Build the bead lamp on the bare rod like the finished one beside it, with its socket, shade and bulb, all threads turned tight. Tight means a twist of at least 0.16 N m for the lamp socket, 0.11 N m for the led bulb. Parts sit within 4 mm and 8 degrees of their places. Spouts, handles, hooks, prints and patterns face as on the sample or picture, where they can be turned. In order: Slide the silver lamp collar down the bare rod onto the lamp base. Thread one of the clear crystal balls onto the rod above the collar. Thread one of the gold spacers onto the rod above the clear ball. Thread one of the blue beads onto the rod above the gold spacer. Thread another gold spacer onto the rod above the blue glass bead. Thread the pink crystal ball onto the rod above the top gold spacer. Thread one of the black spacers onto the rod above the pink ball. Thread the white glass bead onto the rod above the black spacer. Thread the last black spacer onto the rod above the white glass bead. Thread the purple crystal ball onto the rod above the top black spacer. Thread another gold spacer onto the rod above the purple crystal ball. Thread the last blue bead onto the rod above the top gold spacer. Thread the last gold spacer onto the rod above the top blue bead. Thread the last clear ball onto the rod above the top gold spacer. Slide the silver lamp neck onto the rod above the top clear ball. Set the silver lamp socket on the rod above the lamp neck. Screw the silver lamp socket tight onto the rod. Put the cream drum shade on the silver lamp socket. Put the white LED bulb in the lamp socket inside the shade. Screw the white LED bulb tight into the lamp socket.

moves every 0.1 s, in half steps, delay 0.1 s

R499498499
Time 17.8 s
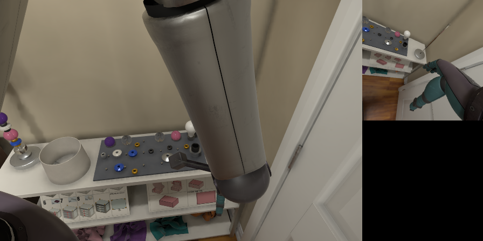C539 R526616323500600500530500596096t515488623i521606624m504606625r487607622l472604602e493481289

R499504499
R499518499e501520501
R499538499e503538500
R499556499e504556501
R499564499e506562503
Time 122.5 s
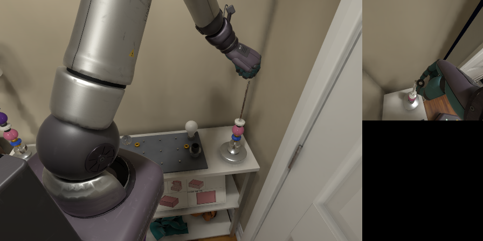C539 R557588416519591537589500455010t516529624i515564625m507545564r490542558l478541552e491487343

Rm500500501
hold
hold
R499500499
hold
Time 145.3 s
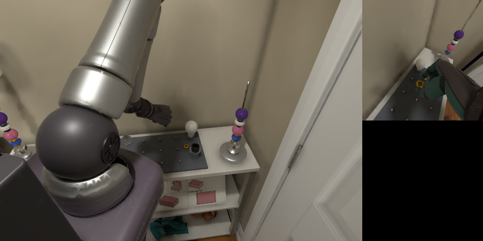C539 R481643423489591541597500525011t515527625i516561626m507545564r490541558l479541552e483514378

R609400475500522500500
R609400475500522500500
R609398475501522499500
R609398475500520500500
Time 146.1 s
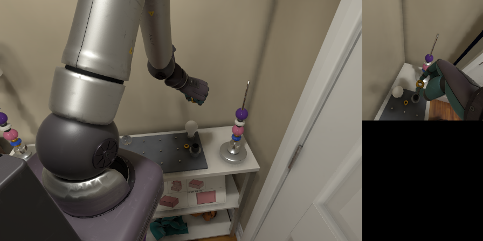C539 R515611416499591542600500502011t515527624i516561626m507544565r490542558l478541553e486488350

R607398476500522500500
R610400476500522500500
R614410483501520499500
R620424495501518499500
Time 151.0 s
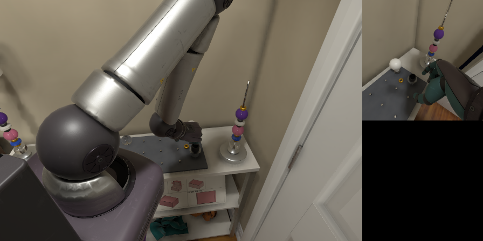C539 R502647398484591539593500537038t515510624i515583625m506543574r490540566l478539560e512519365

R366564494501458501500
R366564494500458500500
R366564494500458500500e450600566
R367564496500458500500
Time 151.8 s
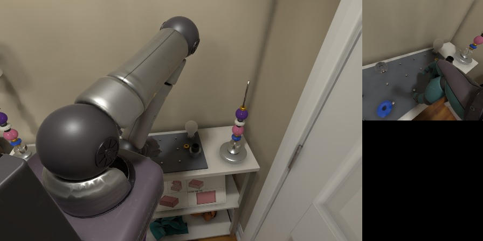C539 R459668397469591528567500575038t515510624i515583625m506543574r490540566l478539560e497549386

R380558494501476501500
R400546494500486500500
R426534495
R456520496
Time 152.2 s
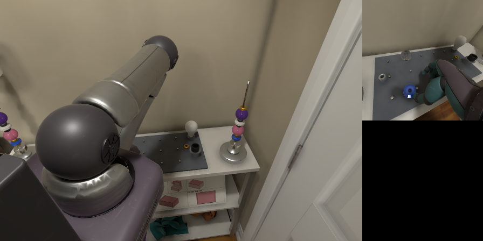C539 R439678396464591523554500584038t515510624i515583625m506543574r490540566l478539560e484562392

hold
hold
hold
hold
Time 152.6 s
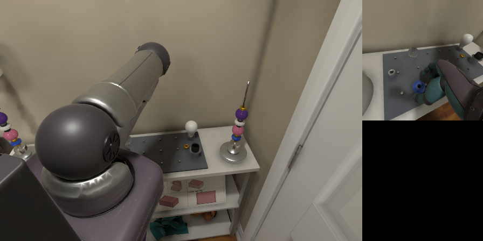C539 R433680396464591523554500584038t515510624i515583625m506543574r490540566l478539560e480566393

hold
hold
hold
R504498499
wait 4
R500516497t500504500i500497500
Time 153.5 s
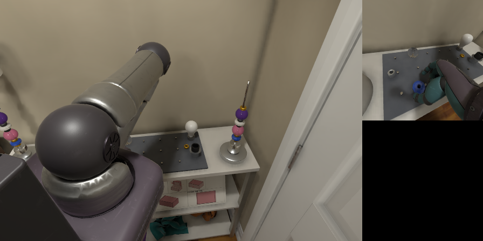C539 R434680396464591523554500584038t515510624i515583625m506543574r490540566l478539560e480565393

R499534496t500508500i500492500m500500498r500500498l501501499
R499544496500498500500t500503500i500497500m500500501r501500500l501500500
R499540496t500499500i500502500m500500501r500500501
R500526497
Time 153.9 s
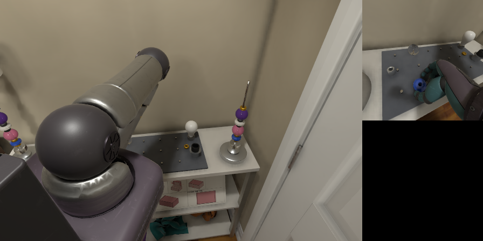C539 R433685396464591523553500585030t515515624i515578625m506543574r490540565l479539559e479569393

Ri500502500
hold
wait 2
Rt500505500i500495500
R501500499500498500500
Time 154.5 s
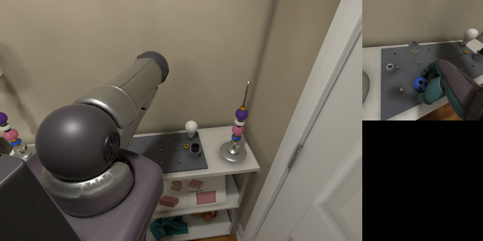C539 R433688396464591522553500585034t516513624i515581625m506543574r490540566l479539560e479572392

Ri500495500
Rt499504500i500495500
hold
Rt499504500i500495500
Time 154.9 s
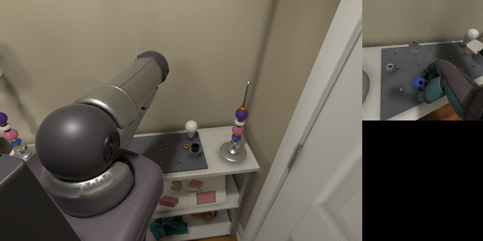C539 R434688396464591522552500585027t516518624i515575625m506543574r490540566l479539560e479572392

Ri500495500
R501496499t499504500i499495500
R501476499t499502500i500497500
R504450499500502500500t500507499i501492498m500500498r500500498l500500499
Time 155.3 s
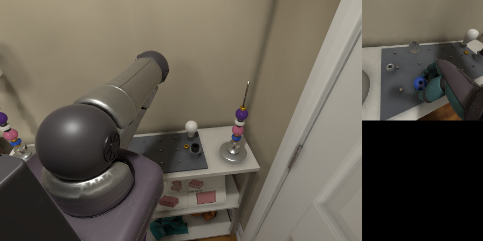C539 R434687396464591522552500585024t515519624i515573626m506543574r490540566l479539560e479571393

R517414500500508500500t501510498i501490497m500500497r500500497l500500497
R535392501500512500500t501506499i500495499m500500497r500500497l501500497
R562384502500520500500t501507499i500494499m500500497r500500497e561392481
R585388505501526501500t501509499i501492499m500500497r500500497l501501497
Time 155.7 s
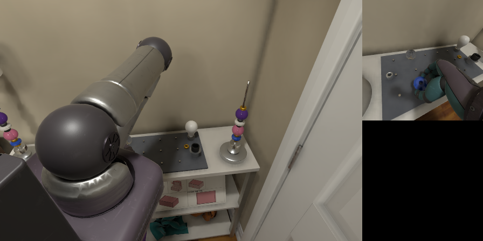C539 R437675396465591523556500583023t515520624i515572625m506543571r490540563l479539557e482562393

R603396506501532501500t501510498i501490498m500500497r500500497
R612402506501534501500t501511498i501489498m500500497r500500497l500500498
R615406506500534500500t501513498i501487498m500500497r500501497l500500498
R615406506500534500500i502487497m500500497l500500498
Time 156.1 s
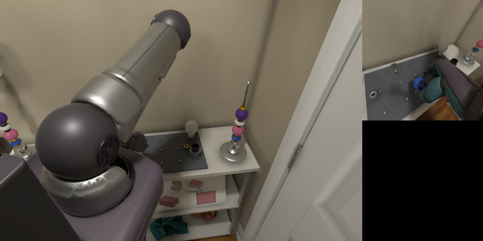C539 R452658398469590529569500573022t515520624i515572625m506544567r490540560l479539554e494544387

R616408507500534500500t501515497i502485496m500500497r500501498l500501498
R616406507500536500500m500501498
R616408507500536500500m500501498r500501499l500501499
R615406509500536500500
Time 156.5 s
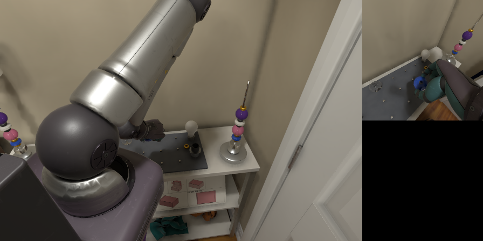C539 R471643400475591534581500558023t515520624i515571625m506544564r490541557l479540552e503524375

R613406507500536500500t501513498i502488498m500501499r499501499l500501499e505378390
R615406509500536500500t501508499i501492499r499501499
R613406507500536500500t501507499i501494499m500500501
R615406509500534500500r500500501l500500501
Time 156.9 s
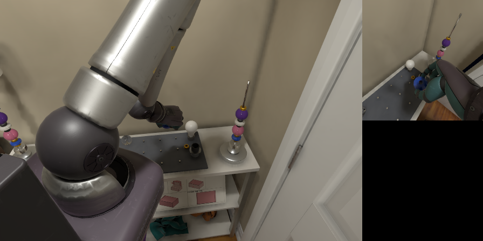C539 R492627402483591539592501538024t515520624i515572625m506545563r490542556l478542551e504500354

R615406509501534499500i501493499m500499502
R615406509501534499500
R612406509500536500500
R613404510500536500500
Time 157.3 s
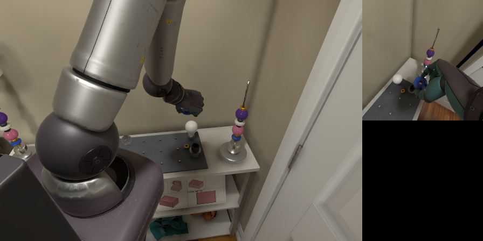C539 R508614403490591541597500523023t515520624i515572625m506544564r490542557l478541552e498489342

R613404510500536500500
R613404510500534500500l501500501e456470454
R613404510500534500500r500500501
R615408512500534500500
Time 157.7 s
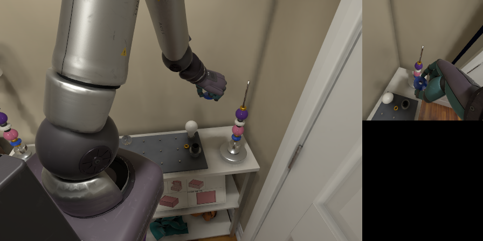C539 R529597405499591542600500501023t515520624i515572625m506544565r490542558l478541552e487480331

R618418517500534500500
R620436529500532500500
R618466543500526500500t501508499i501491499r500500499
R609496551500518500500t501510498i501489498m500500499l500500499
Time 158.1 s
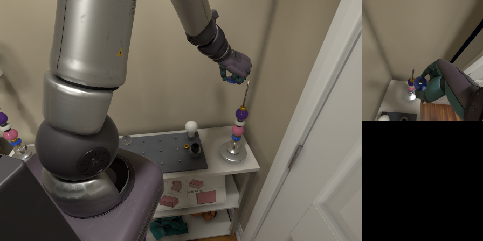C539 R546587409506591542599500485023t515520624i515572625m506544565r490542558l478541553e487480330

R585516550t501511498i501488498m500501499r500501498
R561522540t501513498i501487497l500500499
R533516524t502514498i502486497
R514508511t501513498i502487497m500500499
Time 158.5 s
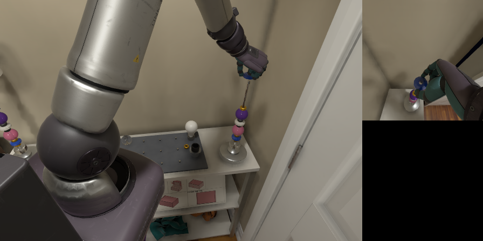C539 R560589417508591541598501479023t515520624i515572626m506545564r490543556l478541552e497486337

Rt501508499i501492499l500500499
Rt500506499i500493499m501500500l501500500
Rm500500501r500500501
Rm500500502l501500501
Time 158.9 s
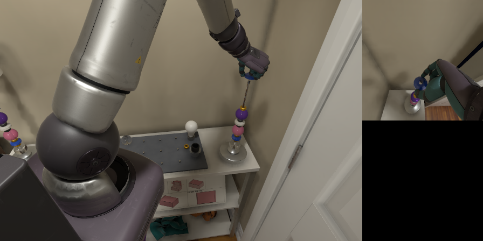C539 R561590418508591541598500479024t515520625i514572626m506545564r490543557l479541551e498488338

hold
hold
R497498497
hold
R497498497
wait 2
R496510496
R497524494
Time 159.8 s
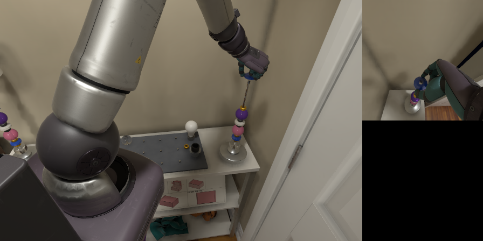C539 R561590418509591541598500479024t515520624i514572626m506545565r490543557l479541552e498488338

R497542494
R497558497
R497582497
R497606497
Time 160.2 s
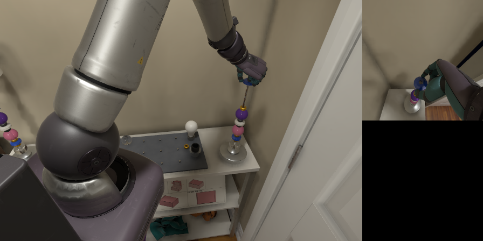C539 R560598418509591541598500479024t515520624i514572626m506545565r490543557l479541552e500491343

R497616497t500508499m500499500
R497610497t500509498i502490498
R499588499t500511498i502489498m500500499r500500499
R500562497t500512498i502487497l500500499
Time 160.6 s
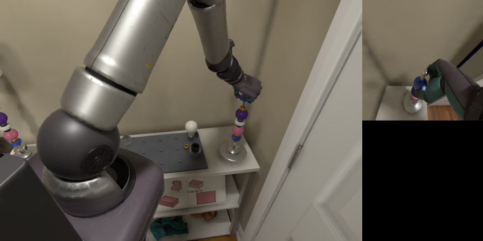C539 R560614418508591541598500479023t515521624i515572626m506544565r490543557l479541552e504497350

R500536497t501513498i502486497m500501498
Rt501508499i501490498
Rt501506499i501493499m500500499
Ri500493499m500499501l500500501
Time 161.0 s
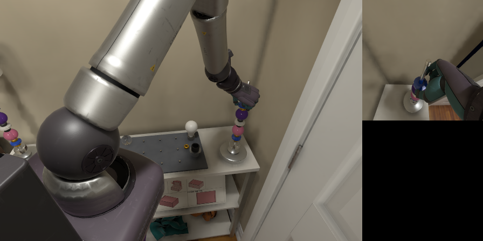C539 R560620418508591541598500479023t515520624i515572626m506545563r490543557l478541551e507502354

Rm500499502r500500501
hold
Rt500503499i500496499m500501500
Rt499500500i501500500m500501499r500500499l500500499
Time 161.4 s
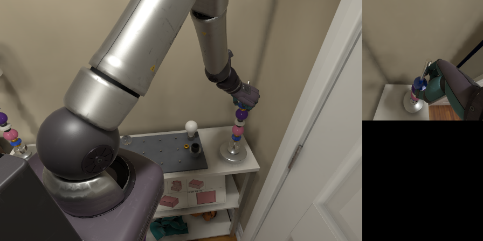C539 R560620418509591541598500479023t515520624i515572626m506544564r490543557l478541552e507502354

R497496486t500498500i501502500m500500499
R493494465500498500500t500496500i500504500e503486480
R485490435500500500500t500493500i500508500m500499502r500499502l500500501e498474465
R474488407500502500500t500495500i500506500m500499506r500499504l500500503e495464453
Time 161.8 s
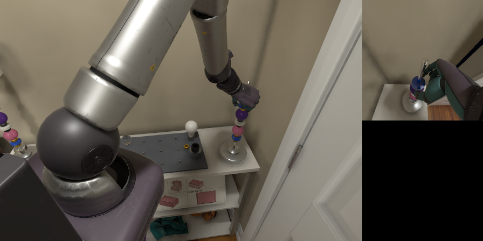C539 R560620415508591541598500480028t515517624i515576626m506545563r490543557l478541551e507501353

R453504408501510499500t500498500m500500506l501499503
R426534438501524499500m500500506r500497504l501498505
R405564480501536499500m500500505r500498504l500499503
R395582512501542499500l500500503
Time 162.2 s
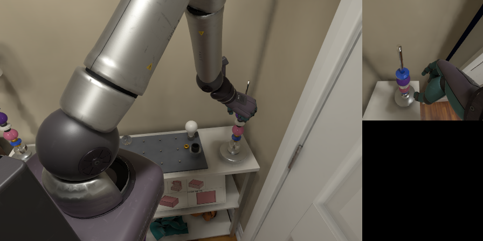C539 R552622402512590541596500473034t515513624i515580626m506544571r490540562l478540556e506497348

R391590528501546499500m500500502r500500502l500500502
R393590532501546499500r500500502
R391592534501548499500
R391592534501546499500r500501502l501499501
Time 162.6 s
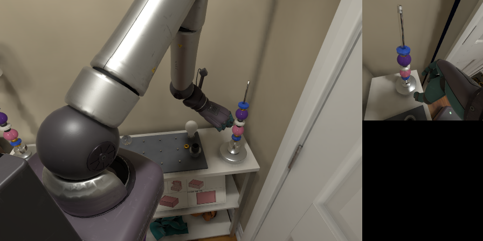C539 R534638407524590537585499447034t515513624i515580626m506544574r490539565l478540558e503512367

R391592536501546499500
R393592535501546499500
R393592535501546499500
R393592535501546499500
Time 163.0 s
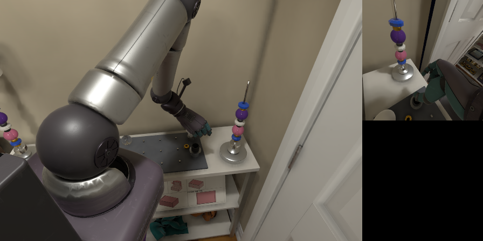C539 R517652413534589531569499427034t515513624i515580626m506544574r490540566l479539559e496529381

R393592538503546500500
R394592536503548500500
R411592539503544500500
R440594542501540499500
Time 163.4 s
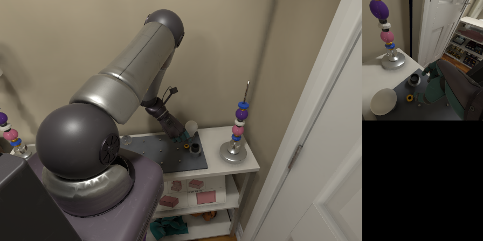C539 R501667419541588522548500412034t515513624i515580626m506544574r490540566l479539559e487549390

R476584538501530499500
R507564530
R521540518
R520518508501502501500
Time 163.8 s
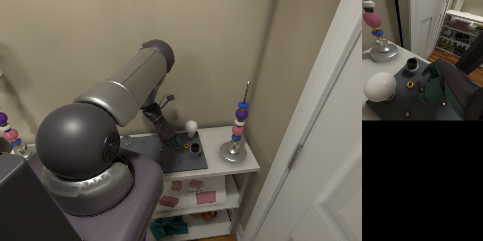C539 R498678424544588516536499407034t515513624i515580626m506544574r490540566l479539559e483563392

hold
hold
hold
hold
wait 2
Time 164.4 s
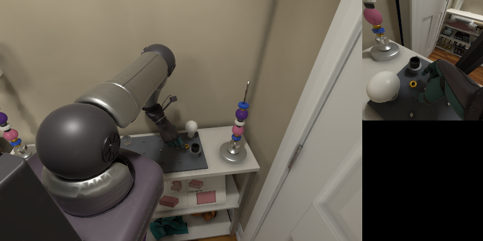C539 R500680425544588516535500406034t515513624i515580626m506544574r490540566l479539559e484566392

R501498499
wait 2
R508504500t500505500i500490500
R513510501
R518516504t500505500i500494499
R521520504t500504500i500498499
R523522503t500504500
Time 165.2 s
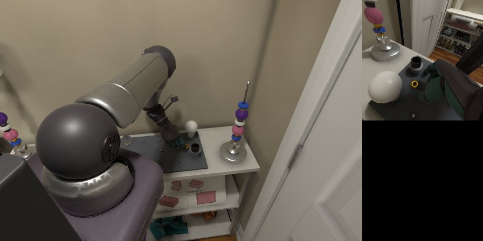C539 R502681426544588516535500406025t515518624i516571626m506544574r490540566l479539559e484568392

R524524504t500504500
R518524504i500497500r500500499
R514522503t499500500i500501500
R510516501t500505499i500496499
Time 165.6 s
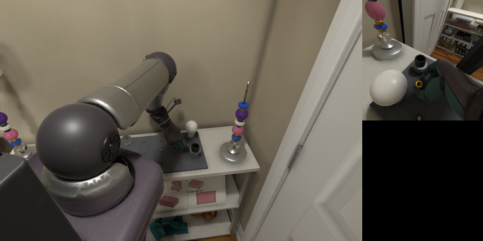C539 R505685427544588516535500406020t515522624i516570625m506544574r490540566l479539559e485572391

R506512500t500501500i500501500
R506506500t500505499i500496500m500500499
Rt500498501i499502501m500500501
Rm500500501
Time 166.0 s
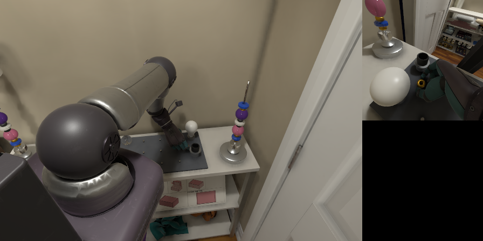C539 R506688427544588516535500406017t515525624i516569625m506544574r490540566l479539559e484575391

hold
R501502499t500497500
Rt499496500
Rt499504500i500495500
R500502497500498500500
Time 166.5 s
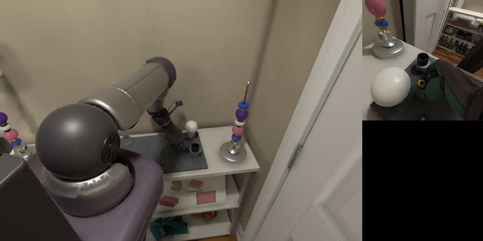C539 R506688427544588516535500406019t516524624i515571625m506544574r490540566l479539559e484575391

Ri500494500
Rt499506500i500494500
Ri500494500
R500502497t499505500i501493500
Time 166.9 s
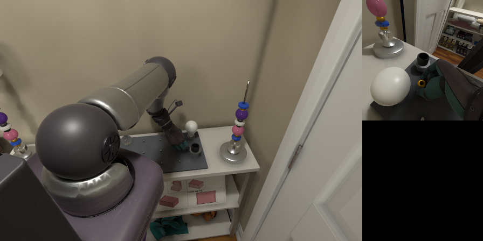C539 R506687427544588517536500407011t516528625i515565626m506544574r490540566l479539559e484575391

Rt500504499i501495499
Rt500509497i501490497m500500498r500500499l500501499
R500490497t500515495i502486495m500500497r500500497l500500497
R500466497t500516495i502485495m500500497l501500497
